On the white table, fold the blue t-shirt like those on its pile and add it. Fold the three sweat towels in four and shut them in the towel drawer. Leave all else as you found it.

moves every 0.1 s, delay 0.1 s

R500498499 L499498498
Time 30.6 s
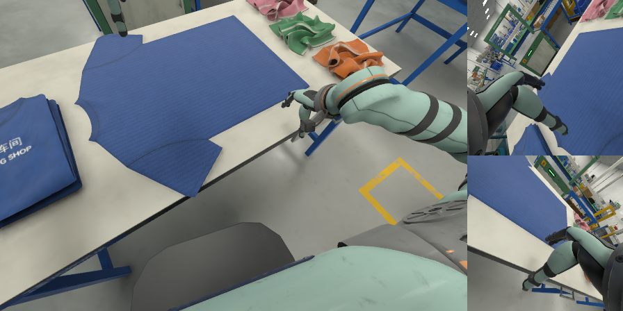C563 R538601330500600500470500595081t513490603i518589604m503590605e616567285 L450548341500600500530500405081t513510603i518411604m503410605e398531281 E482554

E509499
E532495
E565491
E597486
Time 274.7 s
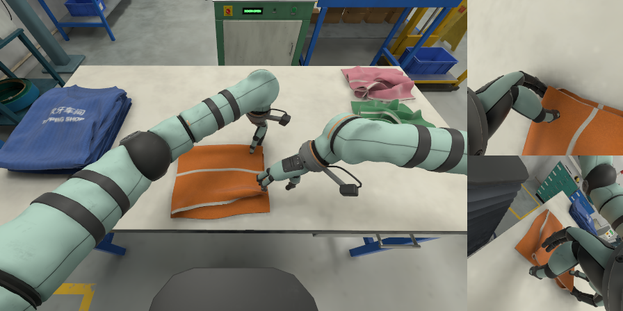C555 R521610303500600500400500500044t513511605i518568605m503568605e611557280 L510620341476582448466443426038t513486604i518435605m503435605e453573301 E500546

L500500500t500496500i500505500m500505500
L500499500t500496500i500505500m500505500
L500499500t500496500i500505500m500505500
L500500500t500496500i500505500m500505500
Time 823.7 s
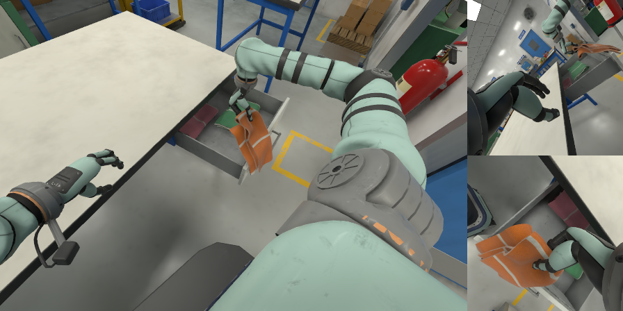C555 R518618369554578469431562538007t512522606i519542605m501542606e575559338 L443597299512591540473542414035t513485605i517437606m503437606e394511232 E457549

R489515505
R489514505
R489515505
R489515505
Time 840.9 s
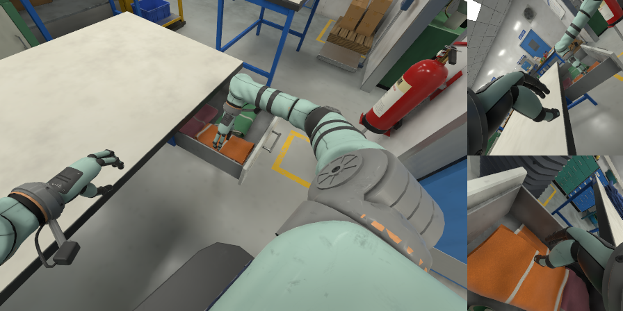C555 R504649370509599512443515419044t517533604i518589604m503590605e562584336 L443598299512591540473542414035t513485605i517437606m503437606e394511232 E457549

R497514497502495499500
R498506498501497500500
R499500499501499500500
hold
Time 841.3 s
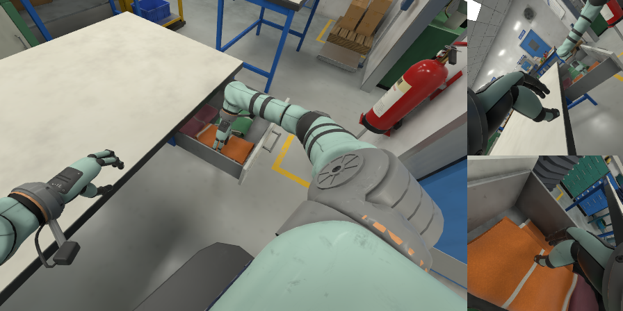C555 R503655370509599514449517416044t517533604i518589604m503590605e558588335 L443598299512591540473542414035t513485605i517437606m503437606e394511232 E457549

hold
R501502498501500501500
R501505498502500503500
R501506498502500503500
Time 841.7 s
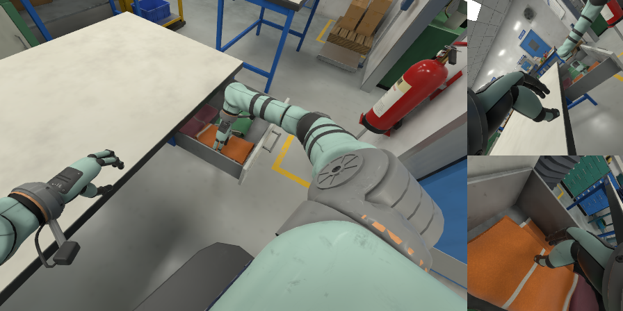C555 R503656369508598516449517416044t517533604i518589604m503590605e558588335 L443598299512591540473542414035t513485605i517437606m503437606e394511232 E457549

R500506498502500503500
R500506498502500503500
R500505498502500503500
R500502499
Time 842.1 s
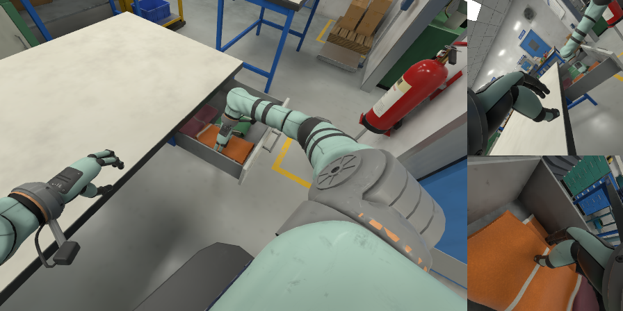C555 R503660369503598518448517416044t517533604i518589604m503590605e559590333 L443598299512591540473542414035t513485605i517437606m503437606e394511232 E457549

R500500499501500501500
hold
hold
Ri500498500m500495500
Ri501495501m500490501
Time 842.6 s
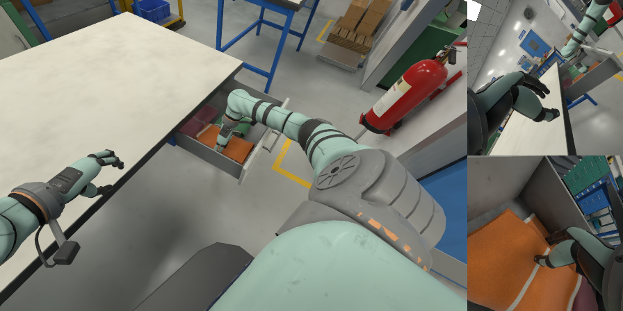C555 R503660369501598519448517416044t517533604i518589604m504590605e560591332 L443598300512591541473542414035t513485605i517437606m503437606e394511232 E457549

Ri501492502m500490501
Ri500490502m500490500
Ri500491502m500490500
Rm500490500
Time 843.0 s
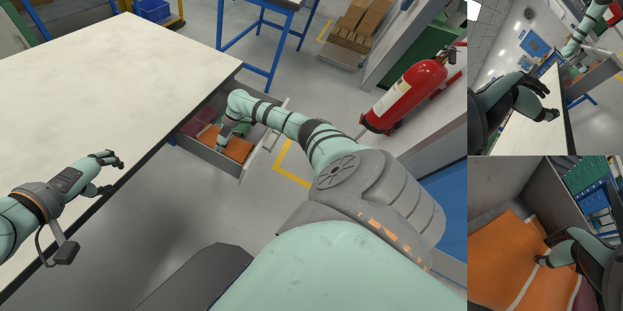C555 R503660369501598519448517416034t517533604i518580606m504579606e560591332 L443598300512591540473542414035t513485605i517437606m503437606e394511232 E457549

Ri500495501m500491500
Ri500497500m500494499
hold
hold
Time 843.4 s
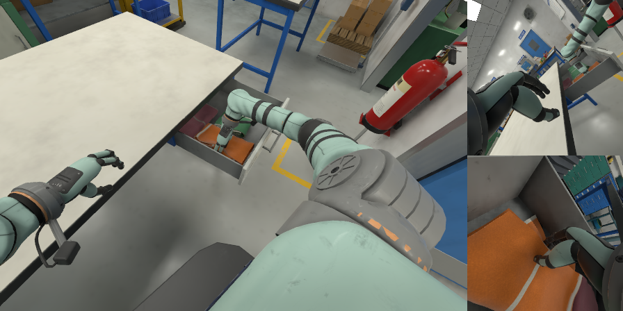C555 R503660369501598519448517416027t517533605i518575607m504569605e560591332 L443598300512591541473542414035t513485605i517437606m503437606e394511232 E457549

Ri500498500
Ri500497500
R501499499499500500500
R501498499498500501500
R500498499496500503500i500498499
R500498500495500504500i500498499
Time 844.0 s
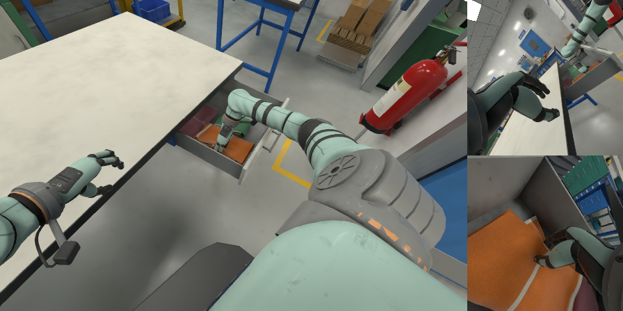C555 R503660369501598518448516416026t516533605i518573607m504568605e559591332 L443598300512591540473542414035t513485605i517437606m503437606e394511232 E457549

R500498500495499503500i500497499
Ri500496499
hold
Rt499500500
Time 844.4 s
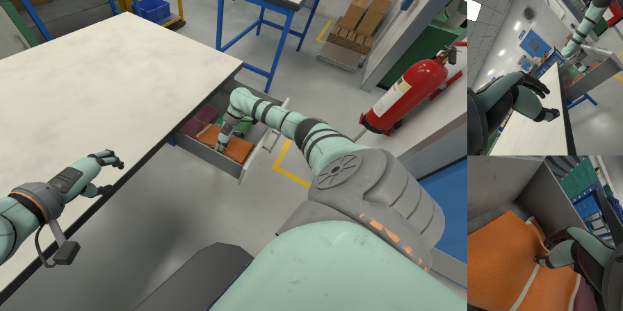C555 R503660369497599511448508415024t517533605i518570605m504568605e557591333 L443598299512591540473542414035t513485605i517437606m503437606e394511232 E457549

hold
Ri500506500m500507500
Ri499503501m500510501
Rm500510500
Ri499501501m500510500
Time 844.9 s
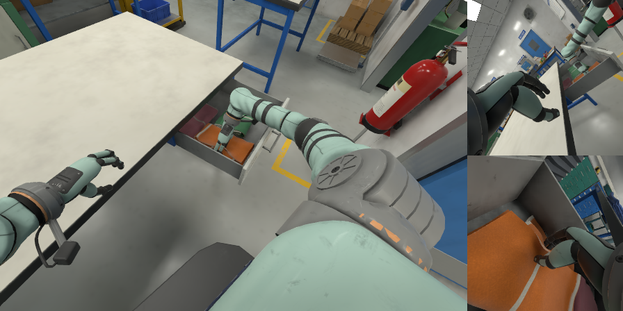C555 R503660369497599511448508415028t516533605i518572605m504574605e557591333 L443598300512591541473542414035t513485605i517437606m503437606e394511232 E457549

Ri500503500m500510499
Ri500504500m500509499
Ri500504500m500506500
Rm500504500
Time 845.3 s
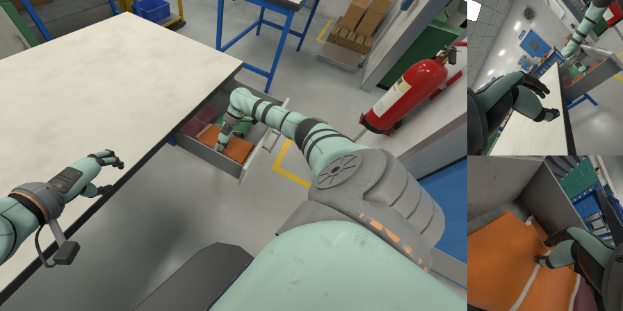C555 R503660369497599511448508415035t516533604i517574606m504586605e557591333 L443598300512591540473542414035t513485605i517437606m503437606e394511232 E457549

Ri500502500
Ri500502500
Ri500502500
Rt501500500i500502500
Ri500502500
R500499499499500500500i500502500
R500499499497500500500i500502500
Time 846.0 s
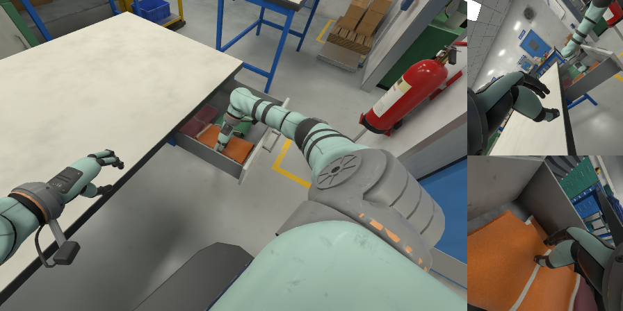C555 R503660369497599511448508415039t517533604i517579606m504589605e557591333 L443598299512591540473542414035t513485605i517437606m503437606e394511232 E457549

R500499499495500499500i500503500
hold
R500498499499500500500i500504499
R500498499i501505498
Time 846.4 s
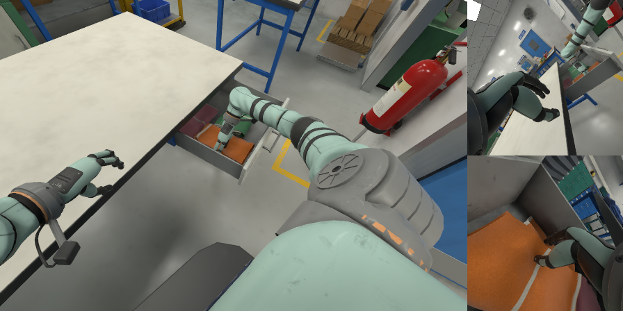C555 R503660369498600506448504415041t517533604i517583606m504589605e555591334 L443598299512591540473542414035t513485605i517437606m503437606e394511232 E457549

Ri501505498
Ri500502500
Ri500494501m500490501
Ri501490502
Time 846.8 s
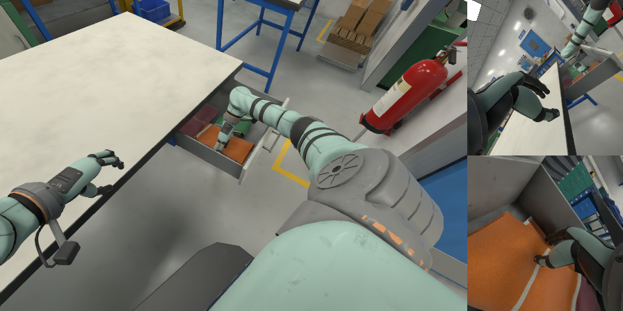C555 R503660369497600506448503415043t517533604i518588604m504589605e554591334 L443598299512591540473542414035t513485605i517437606m503437606e394511232 E457549

Ri501490502m499490501
Rt500501500i500490501m500490500
Ri500490501m500490500
Ri499490501m500490500
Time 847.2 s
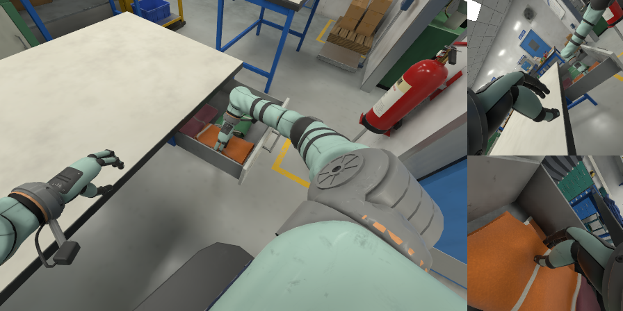C555 R503660369497600506448503415032t517533604i519577607m503578606e554591334 L443598299512591540473542414035t513485605i517437606m503437606e394511232 E457549

Ri500490500m500492500
Rm500492500
Rt500499500i500496499m500492499
Ri500497499m500493499
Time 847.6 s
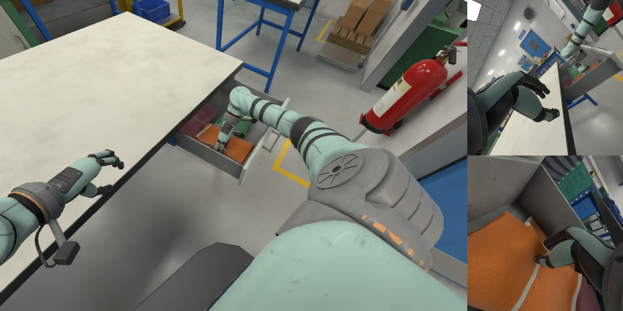C555 R503660369497600506448503415020t517533605i518565607m503567606e554591334 L443598299512591540473542414035t513485605i517437606m503437606e394511232 E457549

Ri500497499
Ri500497499
hold
hold
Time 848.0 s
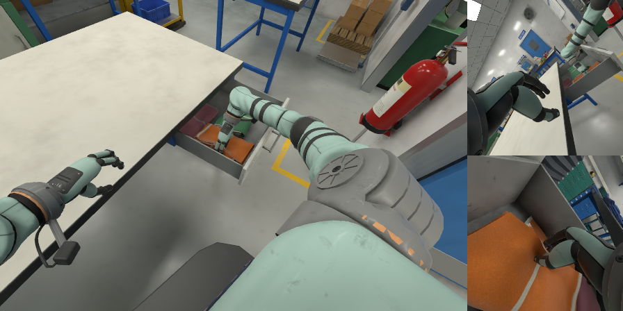C555 R503660369497600506448503415016t517533604i518561606m503561605e554591334 L443598299512591541473542414035t513485605i517437606m503437606e394511232 E457549

R500497499498500501500
R500495499497500502500
R500494499497500502500
R500494498497499502500
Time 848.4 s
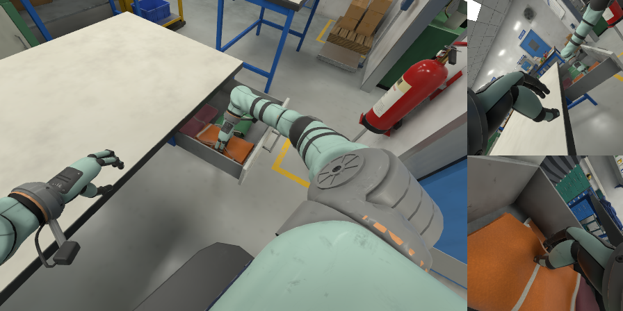C555 R503659369495600502448500415016t517532605i518560605m503560605e554591334 L443598299512591540473542414035t513485605i517437606m503437606e394511232 E457549

R500496498498499502500
R500498499499500501500
hold
hold
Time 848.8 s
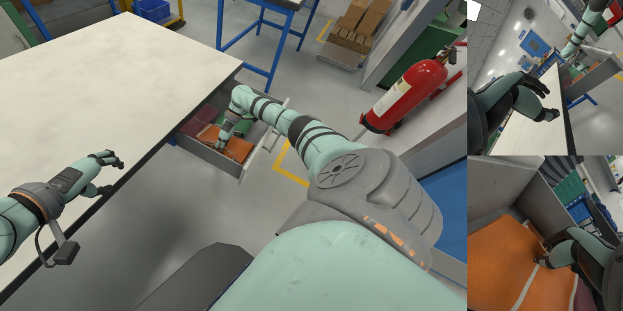C555 R503659369493600499449496414016t517532605i518560605m503560605e553591334 L443598299512591540473542414035t513485605i517437606m503437606e394511232 E457549

Ri500494500m500494500
Ri501493499m500492498
Ri501490498m500491497
Ri500490497m500491496
Ri499491497m501491496
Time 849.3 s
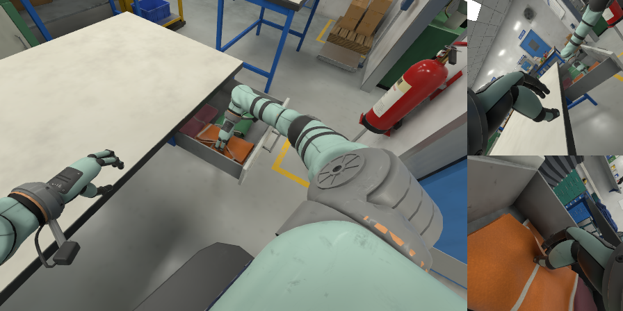C555 R503659369493600499449496414011t517531605i519554605m503554604e553591334 L443598299512591540473542414035t513485605i517437606m503437606e394511232 E457549

Ri499491497m501491496
Ri499491496m501492495
Ri499491496m500492495
Ri499491496m500492495
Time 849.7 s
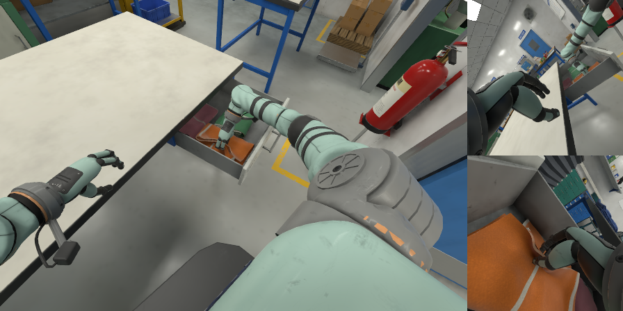C555 R503658369493600500449496414007t517528606i518548603m504546601e553591334 L443598299512591540473542414035t513485605i517437606m503437606e394511232 E457549

Ri499491496m500492495
Ri499491496m500492495
Ri499491495m500492494
hold
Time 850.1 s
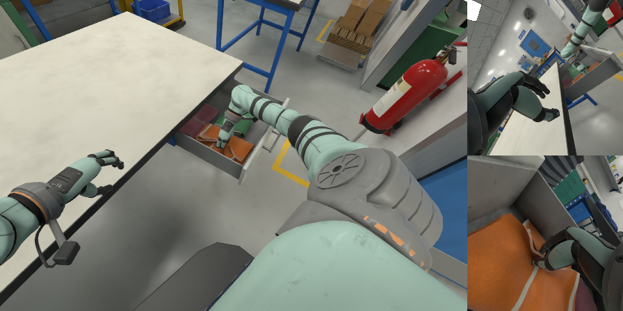C555 R503658369493600500449496414005t517525606i518544601m504541597e553591334 L443598299512591540473542414035t513485605i517437606m503437606e394511232 E457549

Ri500492495m499493494
Ri500492495m500493494
R501496499m500493494
R501493500i499492495m500493494
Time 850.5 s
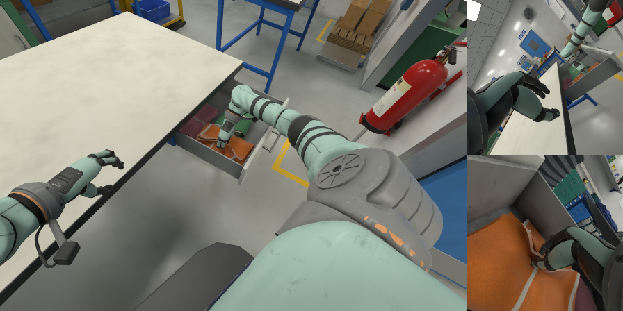C555 R503658369493600500449496414003t517524606i518541600m504537594e553591334 L443598299512591540473542414035t513485605i517437606m503437606e394511232 E457549

R501490501m500494494
R501489500i498492495
R501490499i496493495m500496495
R500489499m500497495
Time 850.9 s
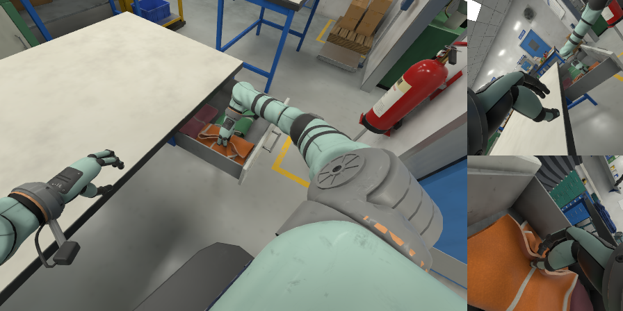C555 R503655370493600500449496414002t518522606i520539599m504533591e554589335 L443598299512591540473542414035t513485605i517437606m503437606e394511232 E457549

R500489499i499492495
R500489499m500497496
R500491499
hold
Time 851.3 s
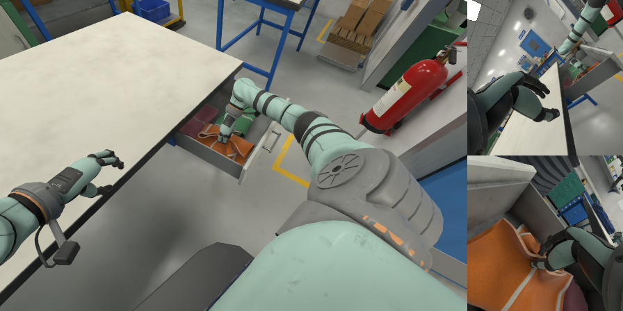C555 R503651370493600500449496414000t517522606i519539598m504531586e556588335 L443598299512591540473542414035t513485605i517437606m503437606e394511232 E457549

hold
R500498498
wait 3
R499496497
R498495495
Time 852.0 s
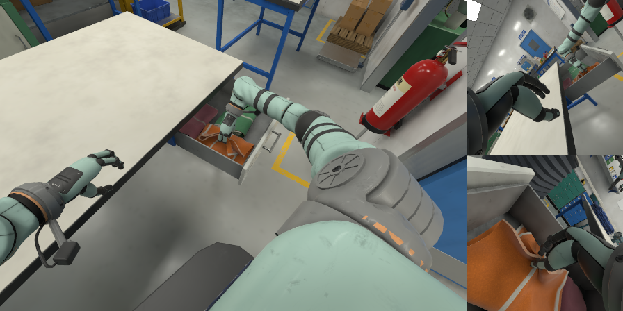C555 R504651370493600500449496414000t517522606i519539598m504531586e557587335 L443598299512591540473542414035t513485605i517437606m503437606e394511232 E457549

R497495494
R497495493
R498497493
R497498494
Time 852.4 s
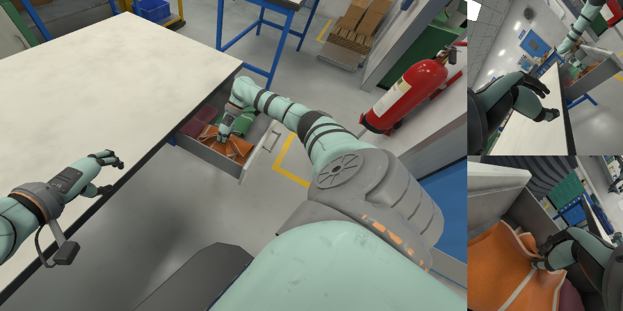C555 R502649368493600500449496414000t517522606i519539598m504531586e558587335 L443598299512591540473542414035t513485605i517437606m503437606e394511232 E457549

R497498494
R497498493
R497498493
R497498494
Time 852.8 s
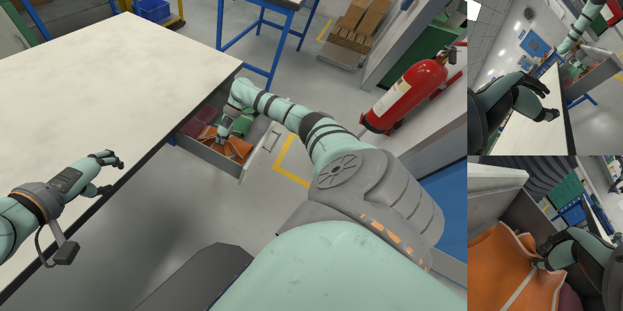C555 R501649365494600500449496414000t517522606i519539598m504531586e559588334 L443598299512591540473542414035t513485605i517437606m503437606e394511232 E457549

R499499496
hold
hold
hold
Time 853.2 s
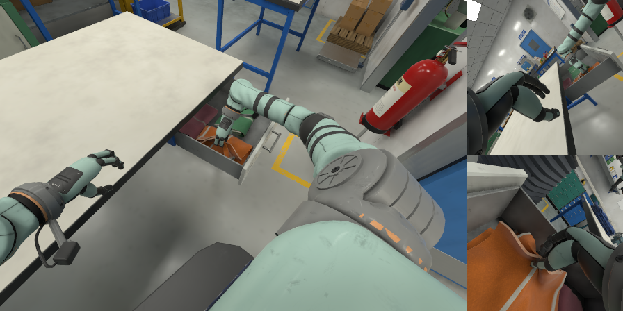C555 R500649364493600500449496414000t517522606i519539598m504531586e560588334 L443598299512591540473542414035t513485605i517437606m503437606e394511232 E457549

R499500498498500501500
R499503498495500503500
R499504499495500503500
R499503499495500503500
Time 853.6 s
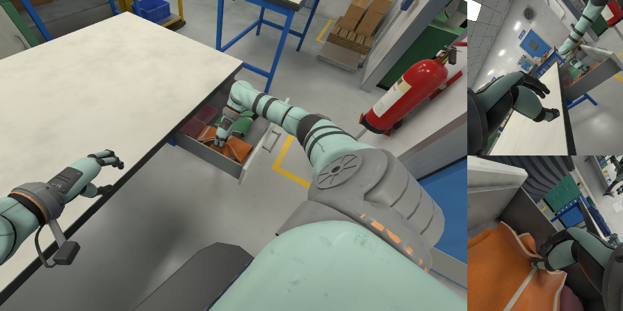C555 R500651364491599495449491415000t517522606i519539598m504531586e558589334 L443598299512591540473542414035t513485605i517437606m503437606e394511232 E457549

R500503498495499503500
R500504498495499503500
R499504499495500503500
R499503499496500503500
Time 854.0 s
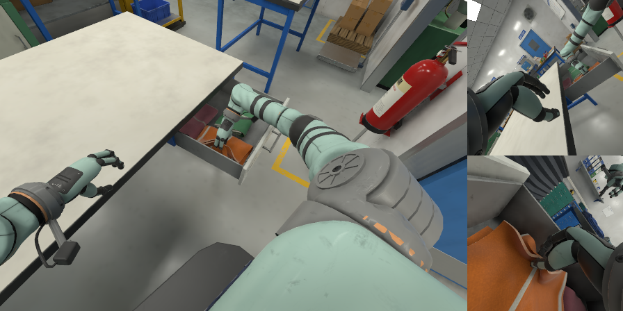C555 R500653364486598486450481415000t517522606i519539598m504531586e554591334 L443598299512591540473542414035t513485605i517437606m503437606e394511232 E457549

R500501498
hold
R500498498500500500500
R500498499
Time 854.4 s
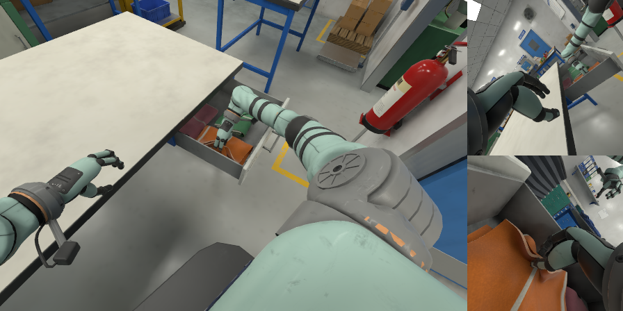C555 R500654363484597484450478416000t517522606i519539598m504531586e551591334 L443598299512591540473542414035t513485605i517437606m503437606e394511232 E457549

hold
hold
hold
Rt499506498i501509504m500506506
hold
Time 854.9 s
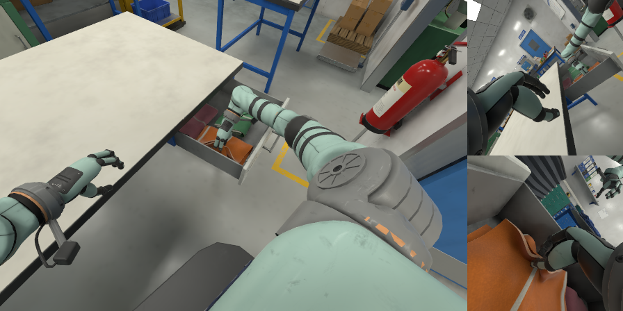C555 R499655363484597483450478416000t517522606i519539599m504531586e551591334 L443598299512591540473542414035t513485605i517437606m503437606e394511232 E457549

Ri501509504m500506506
Ri500509503m500507506
Ri499510503m500507506
Ri499510502m500508505
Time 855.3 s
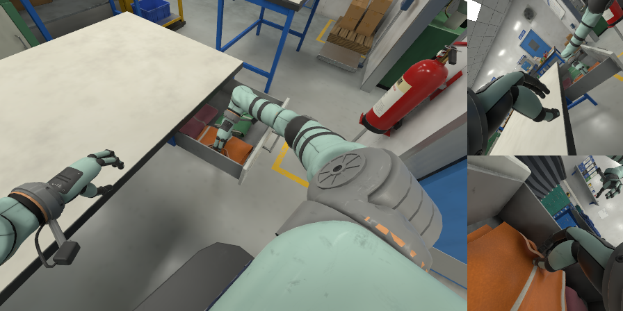C555 R499654363484597483450478416005t516527605i520551604m504539594e551591334 L443598299512591540473542414035t513485605i517437606m503437606e394511232 E457549

Ri498507501m500508505
Rm499508504
Rm499508504
Rm499509504
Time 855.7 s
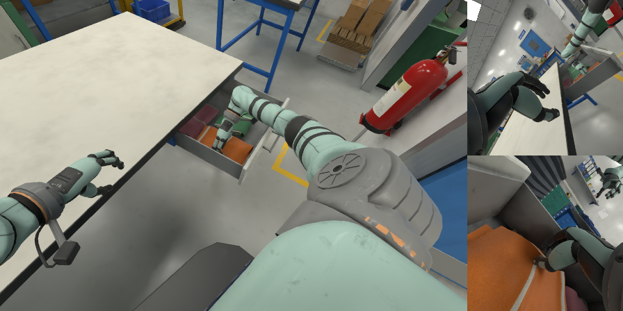C555 R499654363484597483450478416013t516528604i518560605m504548600e551591334 L443598299512591540473542414035t513485605i517437606m503437606e394511232 E457549

Rm500509503
Rm500507503
Rm500505502
hold
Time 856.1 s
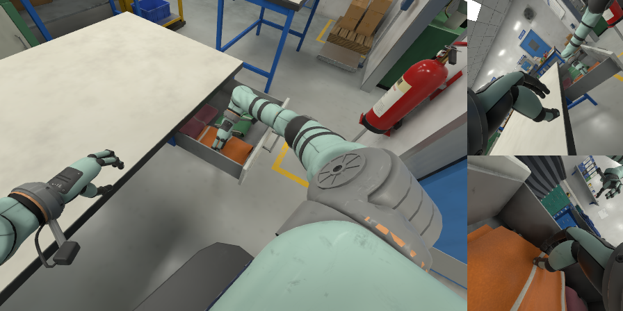C555 R499654363484597483450478416018t516528604i518560605m503558604e551591334 L443598299512591540473542414035t513485605i517437606m503437606e394511232 E457549

Rm500501501
Rt499498500i500498500m500498500
R501494499500501500500t497492500i500499500m500499500
R502489500500502499500
R502483502499503497500
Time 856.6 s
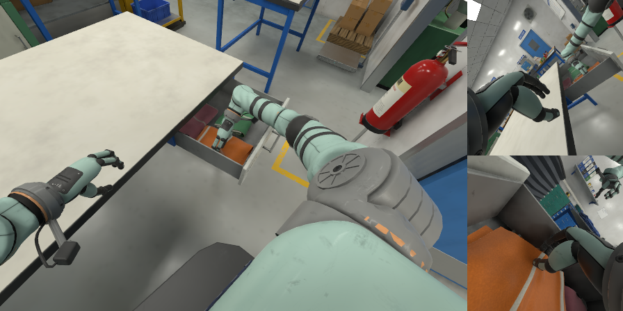C555 R500653364484597483450478417022t515524604i518559605m503559605e552591334 L443598299512591540473542414035t513485605i517437606m503437606e394511232 E457549

R503478503499505496500
R504477503499508497500t499499500
R505478502499513499500
R505479501500515500500
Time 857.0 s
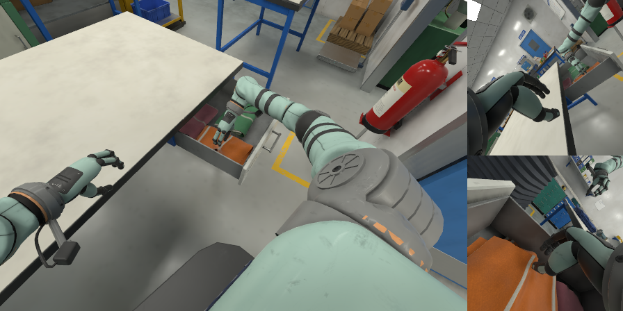C555 R501645365487598484440479423026t513520604i518559605m503559605e557587335 L443598299512591540473542414035t513485605i517437606m503437606e394511232 E457549

R505481500500515500500e524491497
R505483500500516500500
R505485500500516500500
R505486500500515501500
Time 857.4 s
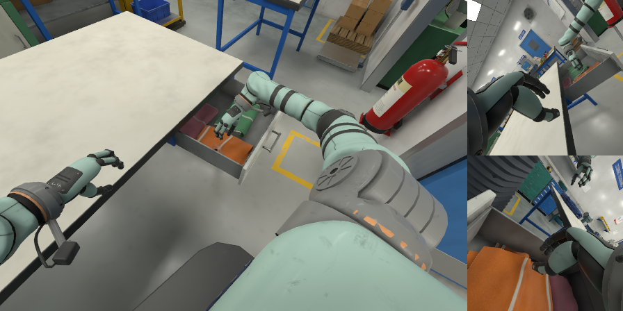C555 R504636366484598488421480442026t513520604i518559605m503559605e572582332 L443597299513591540473542414035t513485605i517437606m503437606e394511232 E457549

R505486499499515501500
R505488499499515501500
R505489499500516501500
R506490498500516501500
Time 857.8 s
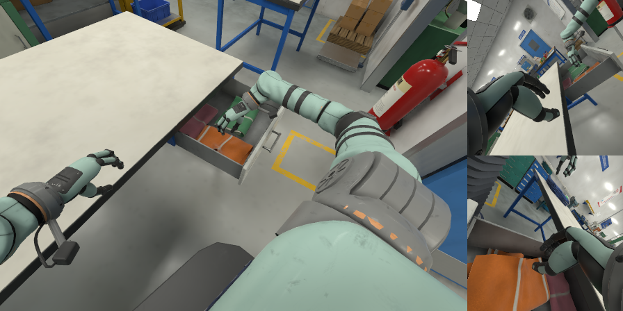C555 R505632367481598491411479460026t513520604i518559605m503559605e579580329 L443597299512591540473542414035t513485605i517437606m503437606e394511232 E457549

R506490497500515502500
R506491497500515503500
R506491497500515503500
R506491498501515502500
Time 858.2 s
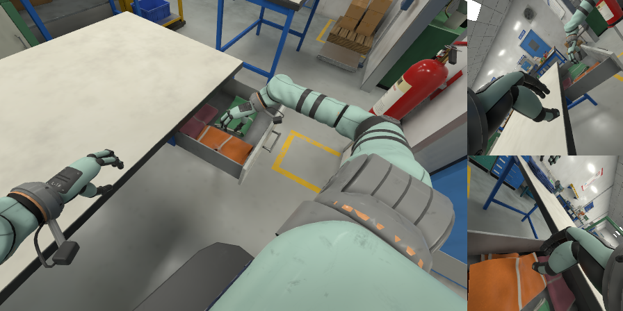C555 R508628366477597496404476482026t513520604i518559605m503559605e588577324 L443597299513591540473542414035t513485605i517437606m503437606e394511232 E457549

R506491497501515502500e516489489
R507492496500515503500e516489488
R508493496500515503500
R507494496500515503500
